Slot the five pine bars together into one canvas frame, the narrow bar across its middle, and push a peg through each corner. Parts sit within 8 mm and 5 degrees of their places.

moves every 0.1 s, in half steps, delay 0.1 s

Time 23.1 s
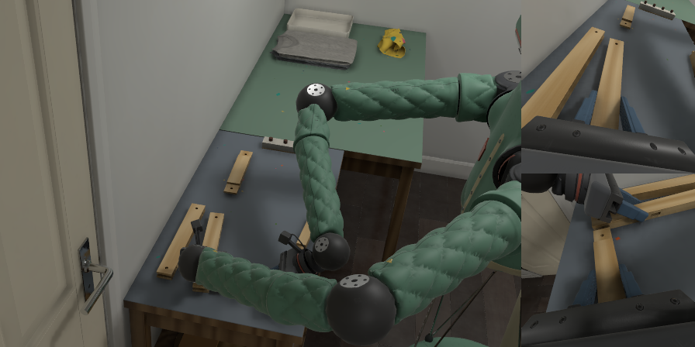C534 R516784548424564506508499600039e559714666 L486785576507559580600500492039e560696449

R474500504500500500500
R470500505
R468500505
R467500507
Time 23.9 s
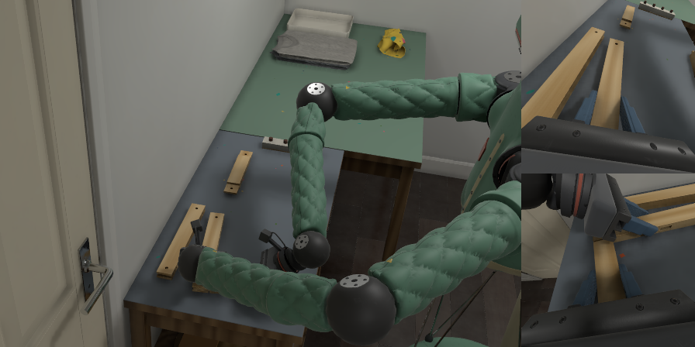C534 R505784549423564506508500600039e559713666 L486784576507559580600500491040e560697449

R500500502
R504500501500502500500
hold
hold
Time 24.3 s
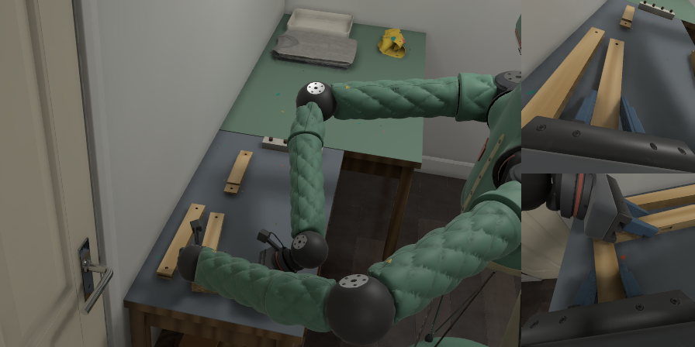C534 R505784549423564507509500600039e559713666 L486785576507559580600500491039e560696449

R504500501
hold
hold
R504500501500500500523
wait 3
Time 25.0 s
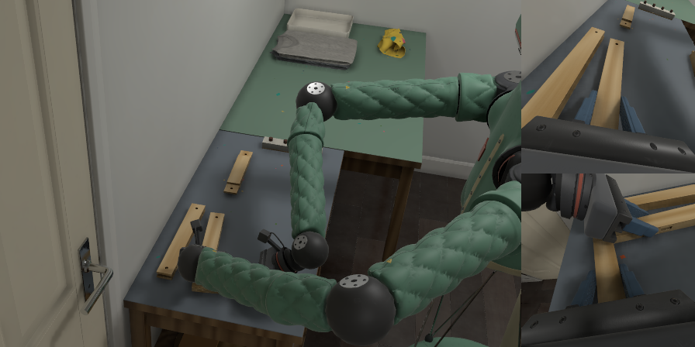C534 R505785549423564507509500600062e559713666 L486785576507559580600500491039e560696449

hold
hold
R508480501
R520454501
R532440509501494496486
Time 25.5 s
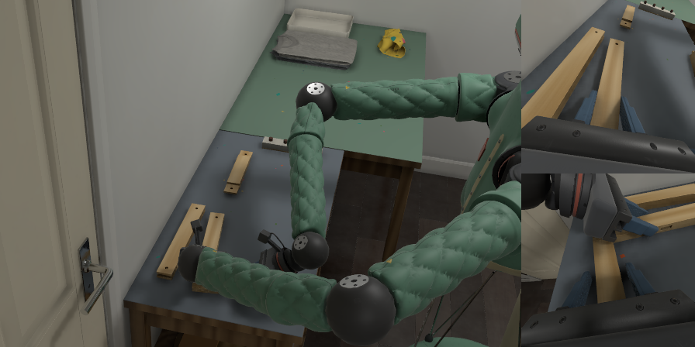C534 R506783549423564507509500600062e559711666 L486785576507559580600500491039e560696449

R543444526503482491500
R545458541502472488500
R545474552502468486500e514468585
R543486554503466483500e518472584
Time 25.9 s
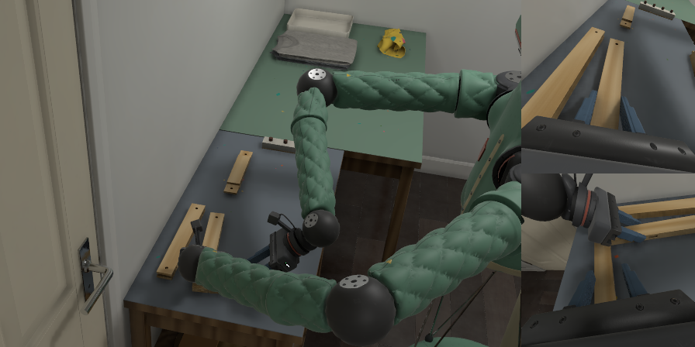C534 R514773554427569497495498600048e560704681 L486785576507559580600500491039e560696449

R541488554505464483500e520472586 L502500502498500500500
R543492554504464485500e524478587
R543492554502464486500e526476585
R543488556502464488500
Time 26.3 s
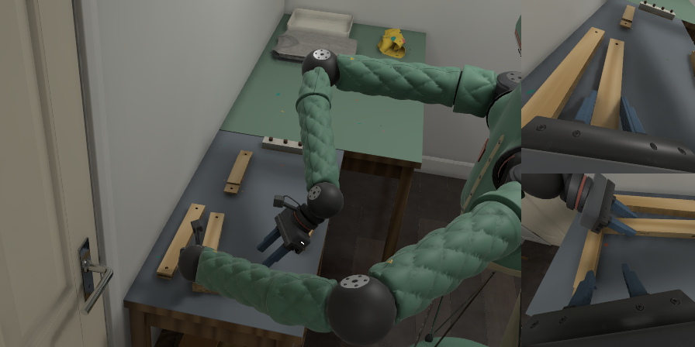C534 R524771567439577481467498594048e565696699 L486785576507559580600500491039e560696449

R544496558500462490500
R546494557499462494500e541484593
R546494559497462496500e545482590
R546496557496462499500e549488587
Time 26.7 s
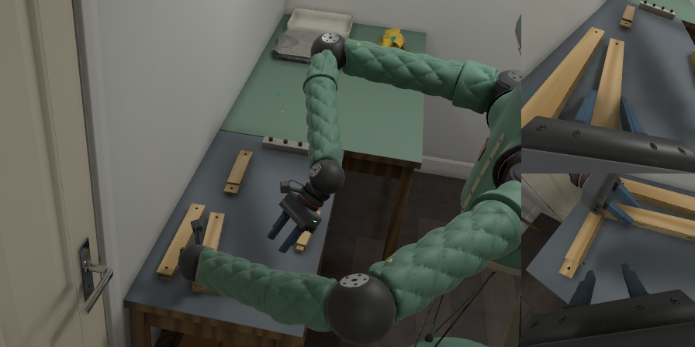C534 R531770577449580468446499584048e574692717 L486785576507559580600500491039e560696449

R544498558492462501500e555490590
R544500558490462504500e556494586
R541498554489464508500e557494580
R541498554489464508500e559492576
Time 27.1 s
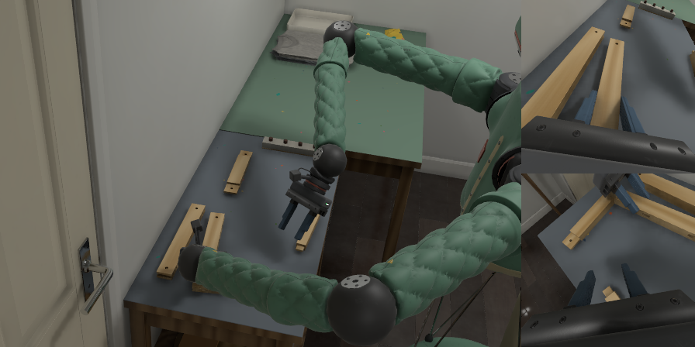C534 R540770588458577451426502567048e586690736 L486785576507559580600500491039e560696449

R545508553487464508500e557488566
R541500554487464510500e554466556
R543502554487466510500e547450543
R538510547489470508500e535450529
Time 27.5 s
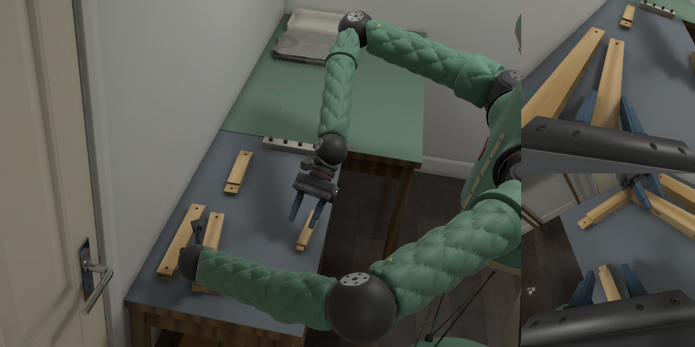C534 R548771599468569436411501546048e598685749 L486785577507559580600500491039e560696449

R528518534491478506500e515456508
R515518520494486503500e499468494
R509512509e492480489
hold
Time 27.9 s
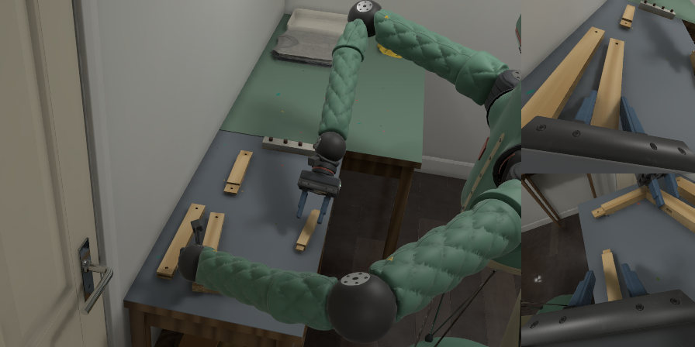C534 R553774605475564428406500533048e602681752 L486785576507559580600500491039e560696449

hold
hold
hold
hold
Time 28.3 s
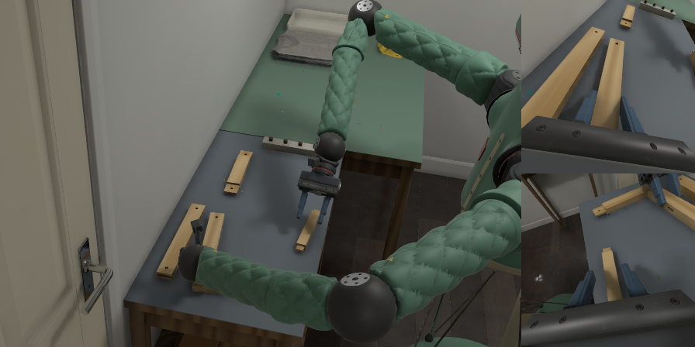C534 R553775605475564428406500533048e602681752 L486785576507559580600500491039e560697449

hold
R504498499
R504500497
hold
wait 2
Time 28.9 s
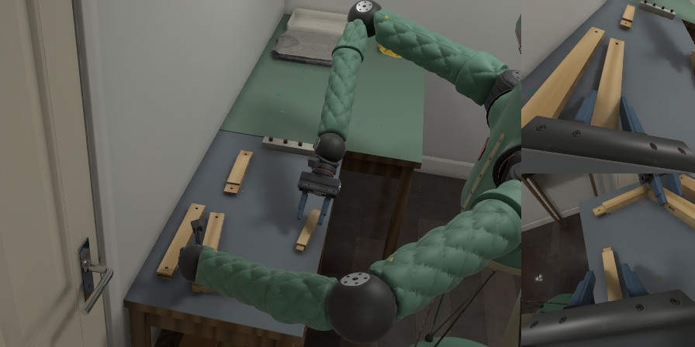C534 R553775605475564428406500533048e601681752 L486785576507559580600500491039e560697449

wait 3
R504518501
R503538504
R503548504
R501538504
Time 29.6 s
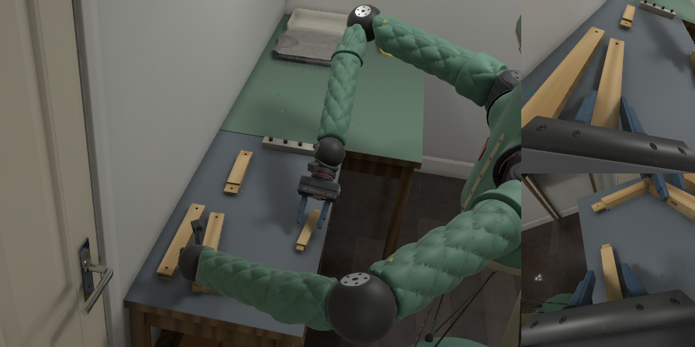C534 R553781605475564428406500533048e601688752 L486785576507559580600500491039e560697448

R502522502e488512490
hold
hold
R504500499500500500460
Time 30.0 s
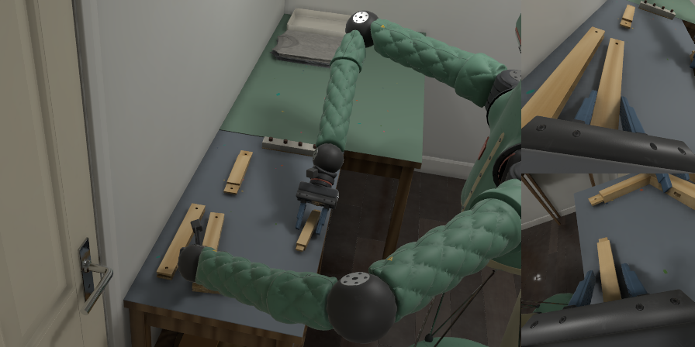C534 R553784606475564428406500533048e601691752 L486785576507559580600500491039e560696449

R504498499500500500460
R504498501500500500460
R502498502500500500475
R502494500
